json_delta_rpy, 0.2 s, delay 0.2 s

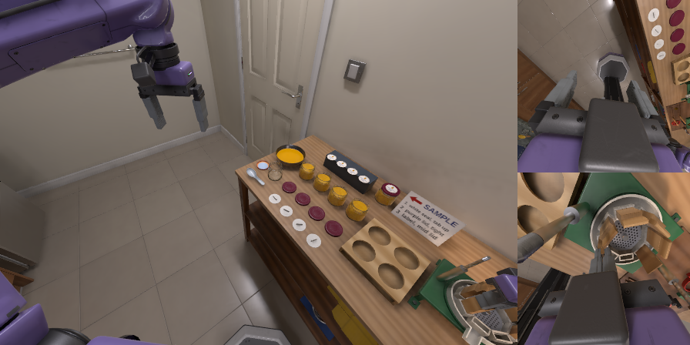R 294 -559 137, 0 0 -100, -8 -100 0, 5. L 494 228 482, 0 0 -100, 0 -100 0, 94. Base. Camera 131 9 708, 70 8 -71, 11 -99 0

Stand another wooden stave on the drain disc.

{"right": {"position": {"x": 0.0, "y": 0.2, "z": -0.5}, "grip": 0.21}}
